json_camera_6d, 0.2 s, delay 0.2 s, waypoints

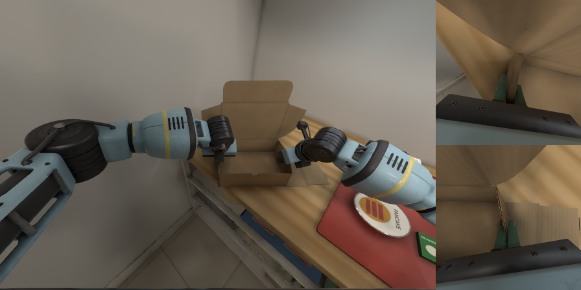R 251 51 611, -14 25 96, 96 -21 20, 2. L 3 48 619, 0 39 92, 100 -1 1, 9. Base. Head 0 45. Camera 494, 0 -71 -71
{"right": {"position": [0.251, 0.051, 0.611], "rotation": [-0.251, -0.945, 0.208, 0.957, -0.211, 0.198], "gripper": 0.002}, "left": {"position": [0.003, 0.048, 0.619], "rotation": [-0.012, -0.920, 0.391, 1.000, -0.010, 0.008], "gripper": 0.009}, "base": [0.000, 0.000, 0.000], "head": [0.001, 0.785]}

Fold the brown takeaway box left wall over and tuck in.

{"right": {"position": [0.252, 0.062, 0.623], "rotation": [-0.253, -0.941, 0.225, 0.960, -0.214, 0.181], "gripper": 0.000}, "left": {"position": [0.005, 0.057, 0.627], "rotation": [-0.016, -0.957, 0.291, 1.000, -0.016, 0.003], "gripper": 0.004}, "base": [0.000, 0.000, -0.001], "head": [-0.007, 0.784]}
